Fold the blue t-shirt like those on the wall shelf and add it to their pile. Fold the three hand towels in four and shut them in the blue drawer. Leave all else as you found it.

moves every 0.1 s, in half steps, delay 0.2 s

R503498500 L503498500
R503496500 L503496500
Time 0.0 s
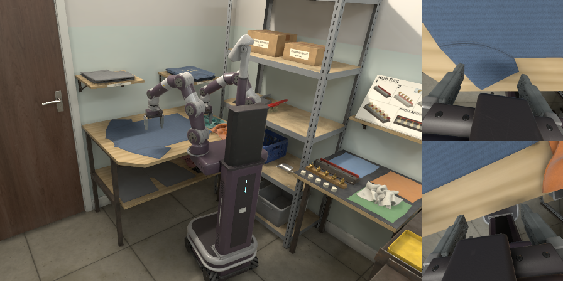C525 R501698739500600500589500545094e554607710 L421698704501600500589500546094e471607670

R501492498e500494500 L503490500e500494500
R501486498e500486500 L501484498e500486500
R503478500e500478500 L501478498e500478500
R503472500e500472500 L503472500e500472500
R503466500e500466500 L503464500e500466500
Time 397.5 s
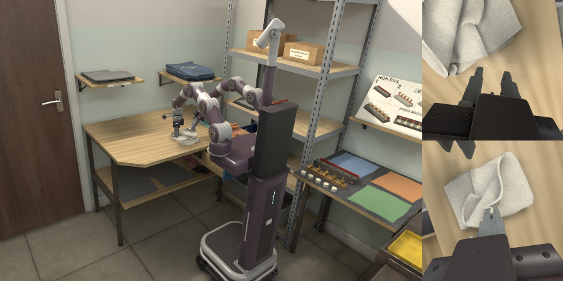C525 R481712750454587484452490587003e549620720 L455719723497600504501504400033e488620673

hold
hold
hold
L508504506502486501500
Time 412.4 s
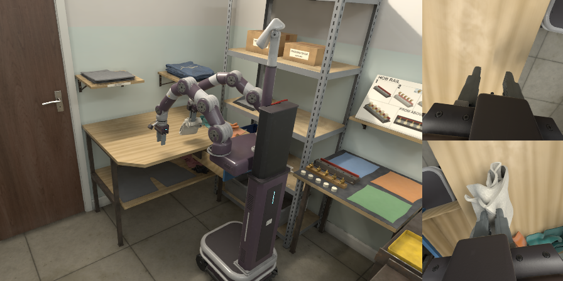C525 R482690733491599511447486583014e544605699 L435715686496600506562507422040e477609652

hold
hold
R503498500502502501500
R504498501
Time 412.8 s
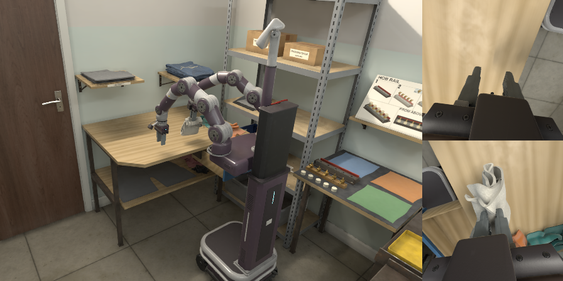C525 R482690733492599511447486583014e544605699 L435715686496600506562507422040e477608652

hold
hold
hold
hold
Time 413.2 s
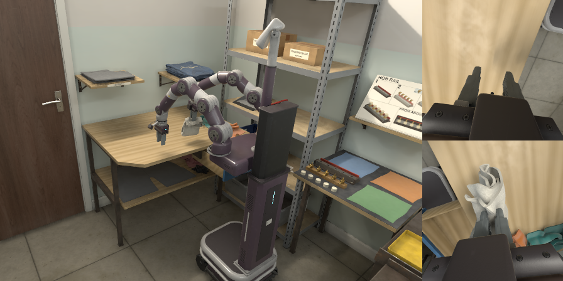C525 R482690733492599511447486584014e545605699 L435715686496600506562507422040e477608652

hold
hold
hold
hold
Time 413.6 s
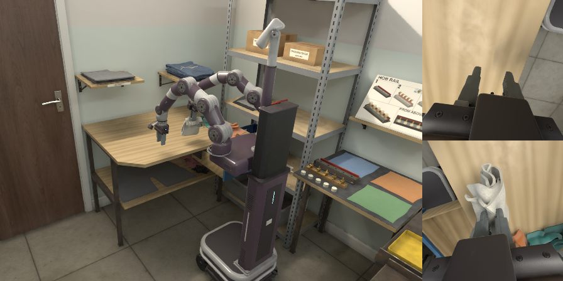C525 R482690733492599511447486584014e545605699 L435715686496600506562507422040e477608652

hold
R521500495499508502500 L511496505
R539500491497518500500 L520494510
R559500486494528498500 L530492514
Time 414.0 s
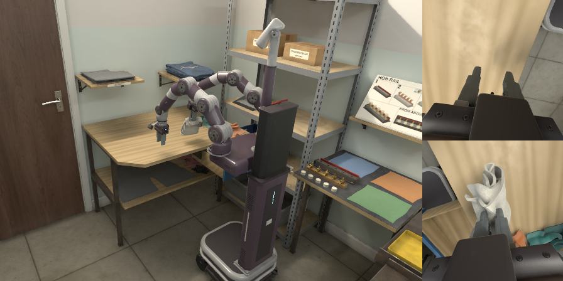C525 R482690733492599511447486584014e545604698 L435715686496600506562507422040e477608652

R572500482492534497500 L536490516
R578502480492536497500 L538490520
R580500478492538497500 L538490520
R580502478492538497500 L538492520
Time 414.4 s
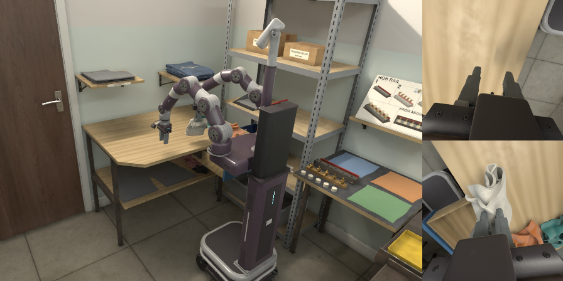C525 R495691730494599509465490593014e553598697 L441714689496600506562507422040e481606653

R578502480492536497500 L538490520500500500497
R577502481492536497500 L538490520
R579502485492538497500 L538490520
R576506493492538497500 L539490521498498499500
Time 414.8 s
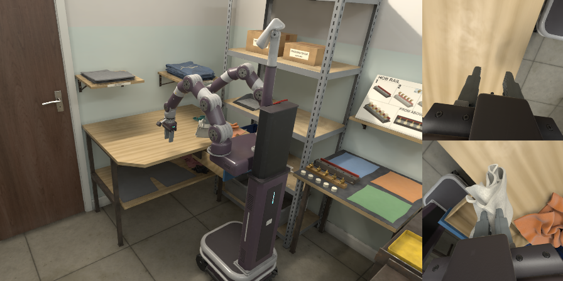C525 R511691726497600505490495599013e562592694 L448712694495600506562507422037e486604655

R576508500493538495500 L539490521498496499500
R576510510495538497500 L539492521500496500500
R576510515497538498500 L541492522500496500500
R577512516498538496500e522490513 L542492520500496497500e513500507
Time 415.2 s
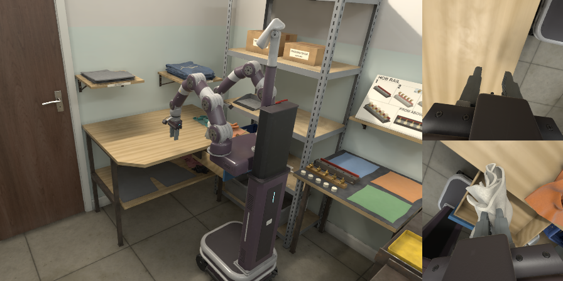C525 R527693725499600501517499599013e570589694 L456710698495600505564506423037e491603658

R576512517496538495500e510494510 L542490520500496497500e519492511
R575512519496536495500 L542490520501496498500
R576514517498536496500 L542494520500494500500
R575516519498536496500 L542492520500494500500
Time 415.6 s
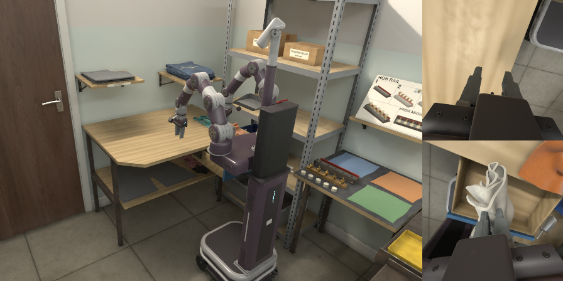C525 R542696729501600498542501591013e576587697 L464709703496600504566506425037e495601660

R575518522498534496500 L542492520500494497497
R572524530499528494500 L543492519500494497497
R572532534501524496500 L543494519500494497500
R571536538500522497500 L545496520500494497500
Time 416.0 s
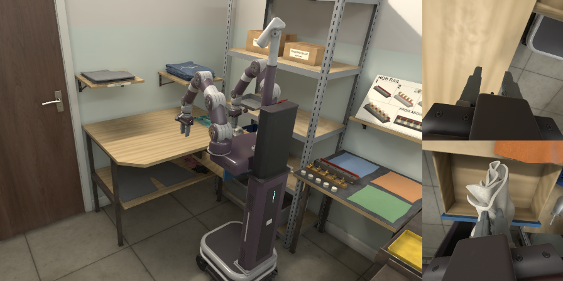C525 R558700733502600496562502578012e580588701 L473707708496600503569505428034e500601662

R570538540500520497500 L545496520500494497500
R569542542502518497500 L545494520500494500500
R565544539502516497500 L543494519500494500500
R557554534502512497500 L542496517501494498500
